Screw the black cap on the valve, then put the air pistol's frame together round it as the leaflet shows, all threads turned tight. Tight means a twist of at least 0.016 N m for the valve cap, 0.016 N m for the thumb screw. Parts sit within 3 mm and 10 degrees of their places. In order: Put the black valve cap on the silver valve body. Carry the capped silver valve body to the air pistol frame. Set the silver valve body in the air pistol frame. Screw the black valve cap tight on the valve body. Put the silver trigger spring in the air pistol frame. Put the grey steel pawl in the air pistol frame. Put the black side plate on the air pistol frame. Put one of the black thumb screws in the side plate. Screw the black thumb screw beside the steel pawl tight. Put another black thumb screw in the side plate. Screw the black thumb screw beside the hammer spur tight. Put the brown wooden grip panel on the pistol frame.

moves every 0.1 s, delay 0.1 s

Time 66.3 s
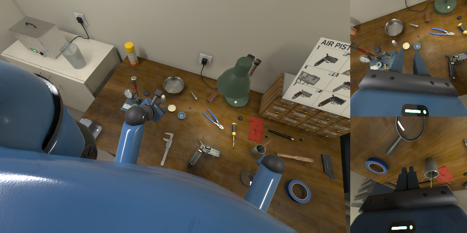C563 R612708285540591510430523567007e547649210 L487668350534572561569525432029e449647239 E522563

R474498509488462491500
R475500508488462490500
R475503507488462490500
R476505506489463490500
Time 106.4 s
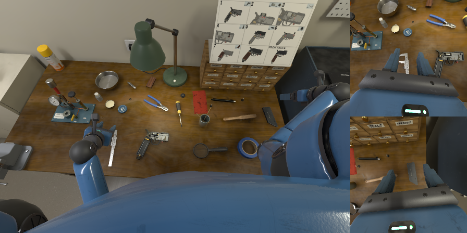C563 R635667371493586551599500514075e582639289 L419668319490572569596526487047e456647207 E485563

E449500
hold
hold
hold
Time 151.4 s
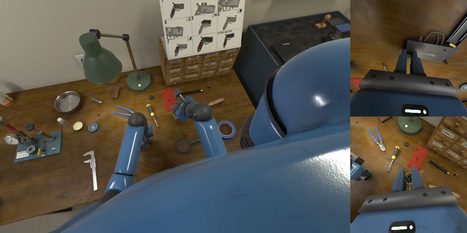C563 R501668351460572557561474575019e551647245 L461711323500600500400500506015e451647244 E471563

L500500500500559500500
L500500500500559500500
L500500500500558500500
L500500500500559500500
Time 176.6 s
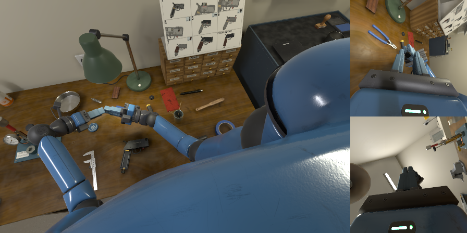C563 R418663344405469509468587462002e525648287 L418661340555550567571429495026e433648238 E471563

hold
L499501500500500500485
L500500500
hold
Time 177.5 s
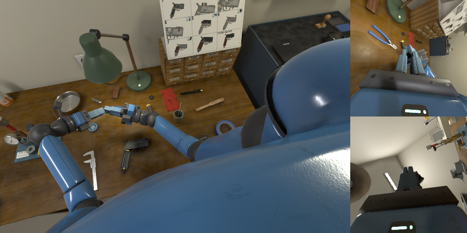C563 R419663344405469509468587462002e526648287 L418661340555550567571430495015e433648238 E471563

L501499499500500500500
L501499499
hold
R499500500500500500517
hold
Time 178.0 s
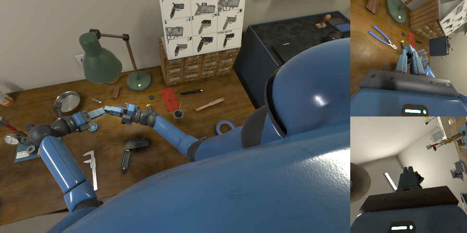C563 R419663343405469509468587462002e526648287 L418661340554550567571430495015e433648237 E471563

hold
hold
hold
hold
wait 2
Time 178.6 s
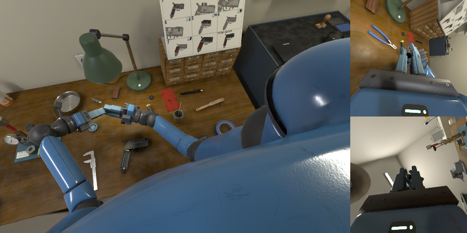C563 R418663343405469509468587462019e525648287 L418661339555550567571429495015e433648237 E471563

hold
L498498498
R502500500 L496496495
R506501499 L494494492
R510503499 L493493491
R515505498 L492492490
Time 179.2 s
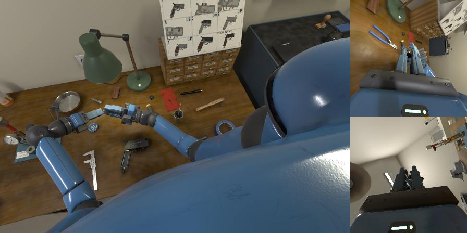C563 R420664343405469509468587462019e527648286 L416659337555550567571430495015e433648237 E471563

R518503498 L493493489
R517495500501502498500 L501502489498501503500
R515484501505504496500 L510513489495502507500
R519474502514507494500 L519522486491504513500
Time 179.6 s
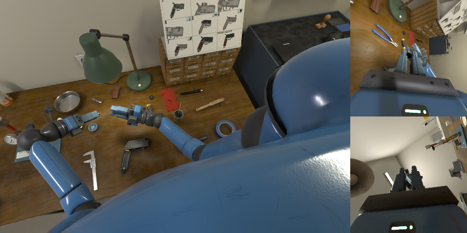C563 R427663343405471510469588464019e533650280 L415659332554553565573432496015e434649234 E471563

R524467503522510491500 L525528482487506519500
R526465503528512487500 L527531479483509524500
R525465502532513485500 L528534478480511527500
R523467503534512485500 L528535478478512527500
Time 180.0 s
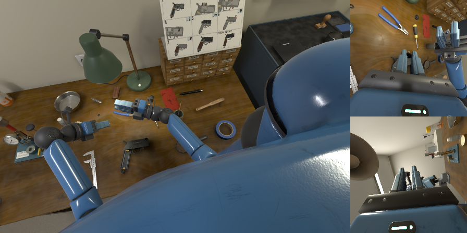C563 R437649344403483517483598502019e543651269 L426672324538580546590457499015e441650231 E471563

R522469503534510484500 L527534478478512526500
R522472503533509482500 L524535480479511522500
R523474503533508480500 L521535483481510518500
R524476503531507478500 L515532487486507513500
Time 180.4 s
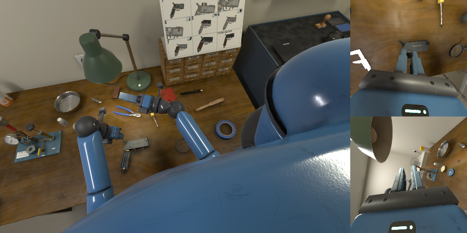C563 R448636345404498527512585551019e547651262 L437688315510599512599491490015e445650232 E471563

R526479503529506476500 L509528492492505507500
R531484504525506472500 L504523497496502503500
R536492504521507469500 L501516499
R542508506513508468500 L500508500
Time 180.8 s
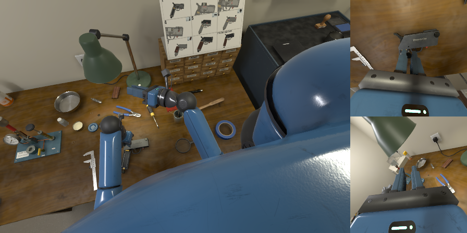C563 R459628346409518538541551575019e547650260 L441699312500600500599500484015e446650233 E471563

R546524506506510469500
R544535506500511474500
R540543505497509478500
R536548504502503477500 L500500500
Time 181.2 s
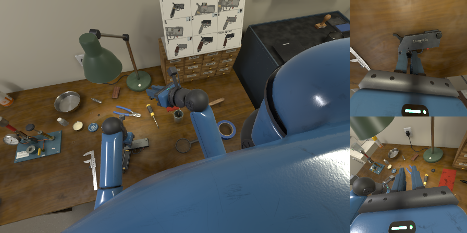C563 R480639349434553554569515571019e549650255 L441701312500600500599500485015e446650233 E471563

R534549504507497474500
R531545503507495477500
R527539503505495481500
R522533502504496486500
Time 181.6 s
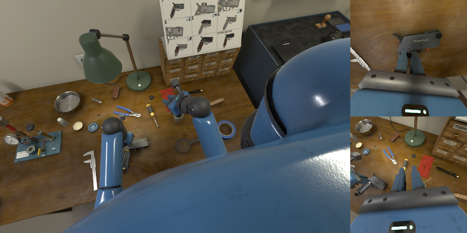C563 R495659350453568557567485573019e551648248 L441701312500600500599500485015e446650232 E471563

R517526502503497491500
R510514501501498495500
R503504500
hold
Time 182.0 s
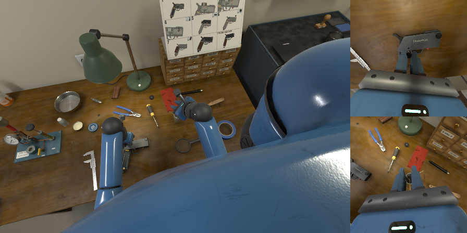C563 R501668351459571557561474575019e551647245 L441701312500600500599500485015e446650233 E471563

hold
L500504500
L500509499
L500512499
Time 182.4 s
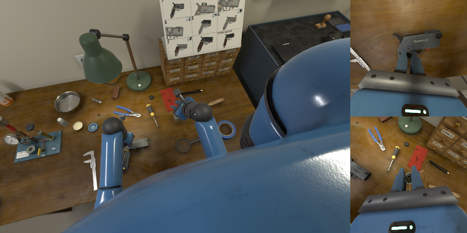C563 R501668351460571557561474575019e551647245 L441702312500600500599500485015e446650232 E471563

L500511499
L500508499
L500505500
L500503500
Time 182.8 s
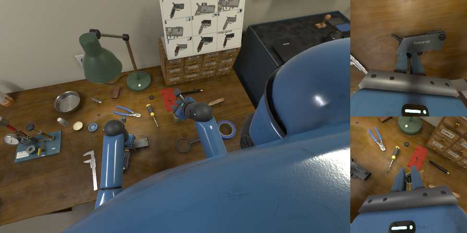C563 R501668351460571557561474575019e551647245 L441707312500600500599500485015e446650232 E471563

L500503500
L500504500
L500505500
hold
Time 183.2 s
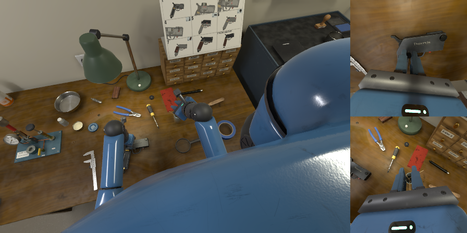C563 R501668351459571557561474575019e551647245 L441707312500600500599500485015e446650232 E471563

hold
hold
L499502498
L499499498
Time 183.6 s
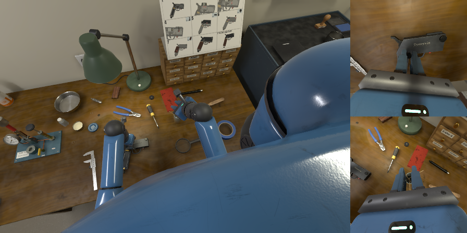C563 R501668351459571557561474575019e551647245 L441707312500600500599500485015e446650232 E471563

L500497498
L500496499
L500496500
L500496501
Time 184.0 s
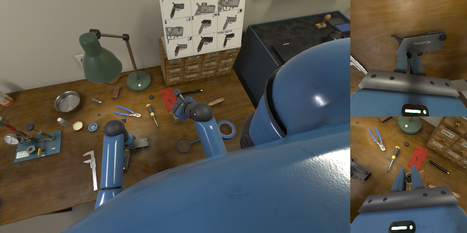C563 R501668351460571557561474575019e551647245 L441706312500600500599500485015e446650232 E471563

L502497503
L504499506
L504500506
L503500504
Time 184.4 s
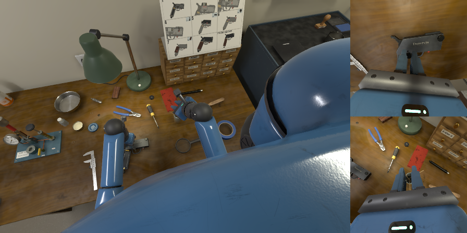C563 R501668351460571557561474575019e551647245 L442705313500600500599500485015e446650233 E471563

hold
L500500501500500500508
L500500500
hold
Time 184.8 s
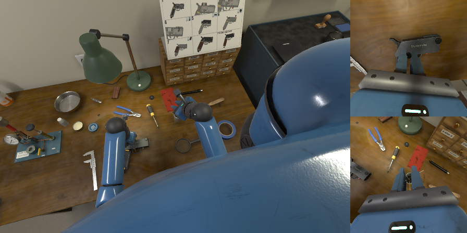C563 R501668351460571557561474575019e551647245 L442705314500600500599500485015e446650234 E471563

L500502500
L500503500
L500503500
L500503500
L500502500
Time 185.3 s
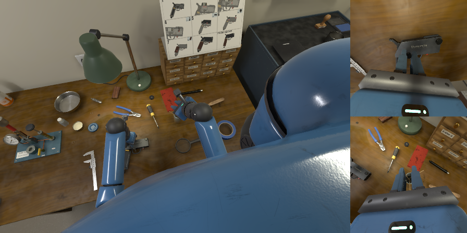C563 R501668351460571557561474575019e551647245 L442707314500600500599500485015e446650234 E471563

L500502500
hold
L500503500
hold
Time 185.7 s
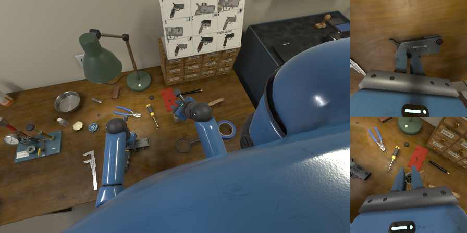C563 R501668351459571557561474575019e551647245 L442707315500600500599500485015e446650235 E471563

hold
hold
L500503499
hold
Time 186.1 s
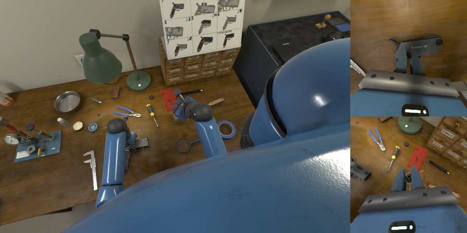C563 R501668351459571557561474575019e551647245 L442707315500600500599500485015e446650235 E471563

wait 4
L500504499
hold
hold
hold
L500501499
L500499499500500500504
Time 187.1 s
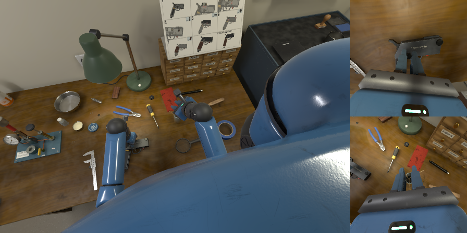C563 R501668351459571557561474575019e551647245 L442708314500600500599500485015e446650235 E471563

hold
hold
L500499499
hold
hold
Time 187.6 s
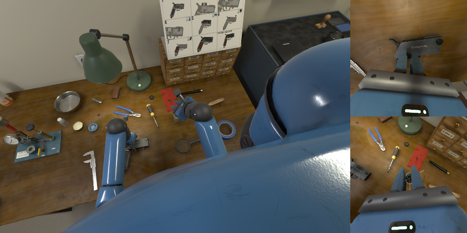C563 R501668351459571557561474575019e551647245 L443707314500600500599500485015e446650234 E471563

L500498500
L500490500
L500480500
L499470498
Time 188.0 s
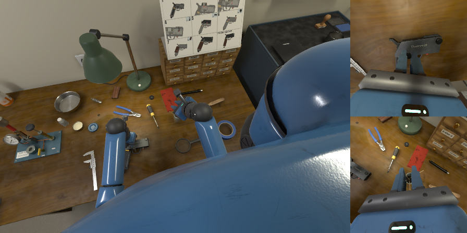C563 R501668351460571557561474575019e551647245 L443704314500600500599500485015e446650234 E471563

L497468496
L496486495
L496507495
L498517497
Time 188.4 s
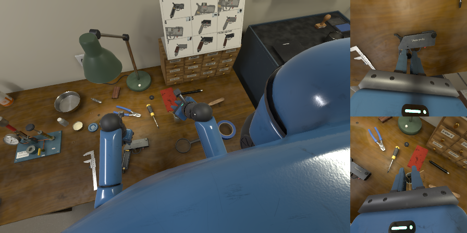C563 R501668351459571557561474575019e551647245 L441696312500600500599500485015e446650233 E471563

L499516499
L500509500
hold
hold
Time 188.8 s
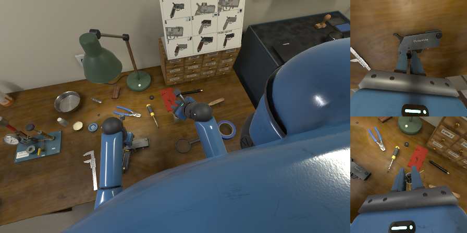C563 R501668351460571557561474575019e551647245 L441701312500600500599500485015e446650232 E471563

hold
L500504500
L500509500
L500511500
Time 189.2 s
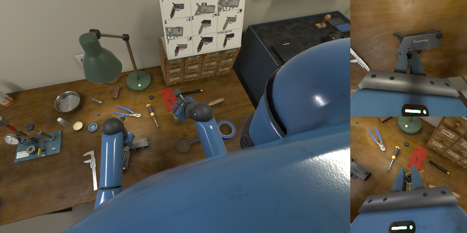C563 R501668351460571557561474575019e551647245 L441703312500600500599500485015e446650232 E471563

L500511500
L500508500
L500505500
L500503500
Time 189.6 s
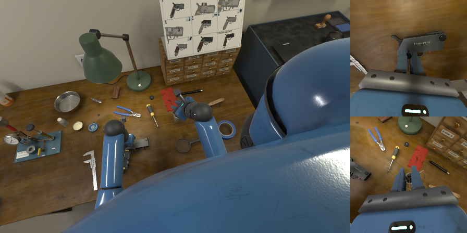C563 R501668351460571557561474575019e551647245 L441707312500600500599500485015e446650232 E471563

L500503500
L500503500
L500502500
L500502500
hold
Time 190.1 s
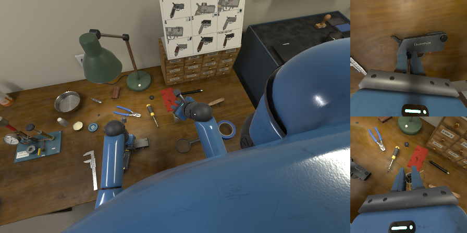C563 R501668351459571557561474575019e551647245 L441708312500600500599500485015e446650232 E471563

hold
L500500500
L500497500
L500495500
L500495500
L500496500
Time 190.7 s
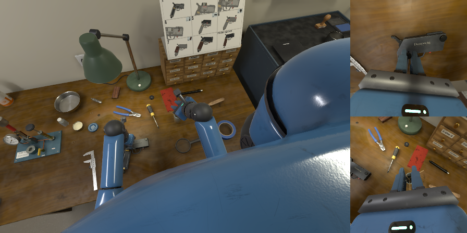C563 R501668351460571557561475575019e551647245 L441707312500600500599500485015e446650232 E471563

L500495500
L500488500
L500480500
L500472500
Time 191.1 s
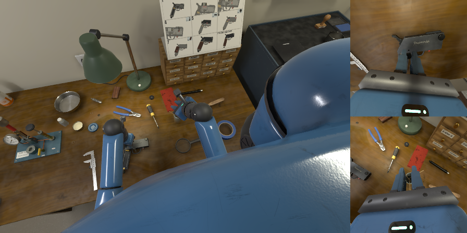C563 R501668351460571557561474575019e551647245 L441704312500600500599500485015e446650232 E471563

L500470499
L500489499
L500512500
L500520500
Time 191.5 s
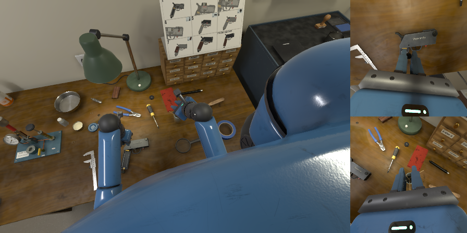C563 R501668351459571557561474575019e551647245 L441694312500600500599500485015e446650233 E471563

L500516500
L500508500
hold
L501500500
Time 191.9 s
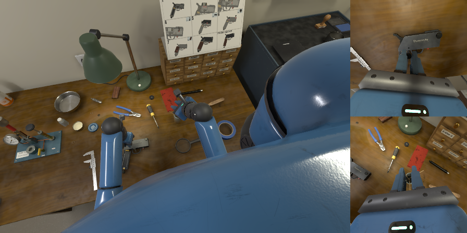C563 R501668351460571557561474575019e551647245 L441701312500600500599500485015e446650232 E471563

hold
hold
hold
L499505499
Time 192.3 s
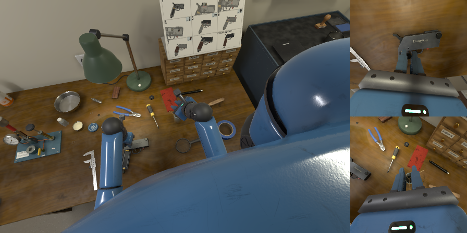C563 R501668351460571557561474575019e551647245 L441701312500600500599500485015e446650232 E471563

L499509499
L500511499
L500511500
L500508500
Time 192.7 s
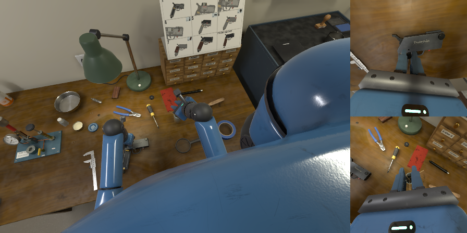C563 R501668351460571557561474575019e551647245 L441706312500600500599500485015e446650232 E471563

L500505500
L500504500
L500503500
L500502500
